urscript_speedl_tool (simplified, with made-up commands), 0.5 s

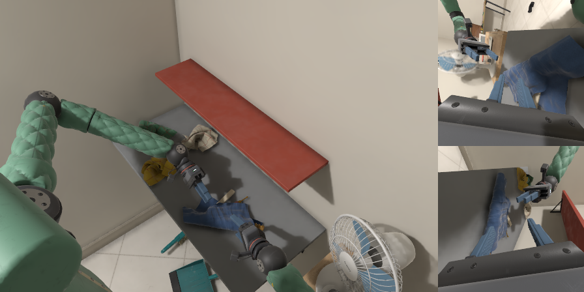R 62 1040 608, -45 42 79, -27 -91 33, 69. L -44 1064 744, 57 41 -72, -25 91 32, 27. Base. Camera 1164, 0 72 69, 100 0 0

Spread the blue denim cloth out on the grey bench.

right: speedl(in_tool([-0.053, 0.005, 0.057, 0.53, -0.04, -0.08]), a=5)
right: rq_move(140)
left: speedl(in_tool([-0.012, 0.024, -0.019, -0.27, 0.00, 0.00]), a=5)
left: rq_move(209)
set_base([0.000, 0.000, 0.000])
